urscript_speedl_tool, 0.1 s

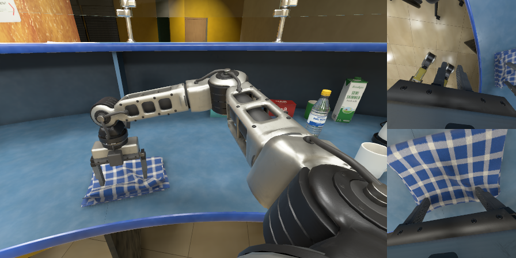R -206 364 393, 0 100 1, 97 0 25, 109. L -335 219 112, 0 100 0, 27 0 96, 24. Camera 407, 0 46 89, 100 0 0

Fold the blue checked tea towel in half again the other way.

speedl(in_tool([-0.045, 0.005, 0.069, 0.00, 0.00, 0.00]), a=5) # right
rq_move(1) # right
speedl(in_tool([0.000, 0.000, 0.000, 0.00, 0.00, 0.00]), a=5) # left
rq_move(199) # left
